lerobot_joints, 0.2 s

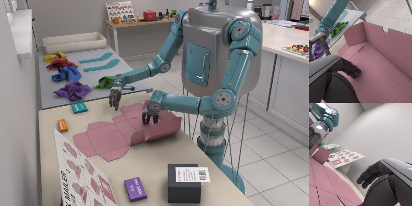R joints 19 21 -6 69 108 -60 -95, 518 -185 60, 38 60 -70, 38 59 71, 52, tips 15 13 124, 21 80 126, 4 80 125. L joints 41 25 -59 89 69 -60 -48, 410 39 16, 2 -2 -100, 1 100 -2, 95, tips 15 7 123, 21 -103 125, 4 -104 125. Torso joints 355. Base. Camera 890 1107 718, -38 -81 -44, -90 44 -3
{"right_j1.pos": 18.9, "right_j2.pos": 21.4, "right_j3.pos": -5.7, "right_j4.pos": 68.5, "right_j5.pos": 108.4, "right_j6.pos": -59.6, "right_j7.pos": -94.8, "right_grip.pos": 54, "right_thumb_x.pos": 15.1, "right_thumb_y.pos": 13.3, "right_thumb_z.pos": 124.4, "right_index_x.pos": 20.7, "right_index_y.pos": 80.0, "right_index_z.pos": 125.7, "right_middle_x.pos": 4.1, "right_middle_y.pos": 80.4, "right_middle_z.pos": 125.3, "left_j1.pos": 41.0, "left_j2.pos": 25.4, "left_j3.pos": -59.3, "left_j4.pos": 88.8, "left_j5.pos": 69.2, "left_j6.pos": -60.5, "left_j7.pos": -47.8, "left_grip.pos": 99, "left_thumb_x.pos": 15.5, "left_thumb_y.pos": 6.5, "left_thumb_z.pos": 123.1, "left_index_x.pos": 21.4, "left_index_y.pos": -103.2, "left_index_z.pos": 124.8, "left_middle_x.pos": 3.6, "left_middle_y.pos": -103.7, "left_middle_z.pos": 125.2, "t1.pos": 355.3, "forward.pos": 0.0, "left.pos": 0.0, "turn_left.pos": 0.0}

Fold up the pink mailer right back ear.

{"right_j1.pos": 19.1, "right_j2.pos": 21.4, "right_j3.pos": -5.8, "right_j4.pos": 68.3, "right_j5.pos": 108.4, "right_j6.pos": -59.6, "right_j7.pos": -94.7, "right_grip.pos": 54, "right_thumb_x.pos": 15.1, "right_thumb_y.pos": 13.1, "right_thumb_z.pos": 124.4, "right_index_x.pos": 20.7, "right_index_y.pos": 79.5, "right_index_z.pos": 125.7, "right_middle_x.pos": 3.4, "right_middle_y.pos": 80.4, "right_middle_z.pos": 125.3, "left_j1.pos": 41.6, "left_j2.pos": 24.1, "left_j3.pos": -61.1, "left_j4.pos": 86.5, "left_j5.pos": 66.9, "left_j6.pos": -62.1, "left_j7.pos": -46.4, "left_grip.pos": 95, "left_thumb_x.pos": 16.6, "left_thumb_y.pos": 5.2, "left_thumb_z.pos": 124.1, "left_index_x.pos": 21.4, "left_index_y.pos": -103.3, "left_index_z.pos": 124.7, "left_middle_x.pos": 3.2, "left_middle_y.pos": -98.8, "left_middle_z.pos": 127.8, "t1.pos": 354.5, "forward.pos": 0.0, "left.pos": 0.0, "turn_left.pos": 0.0}
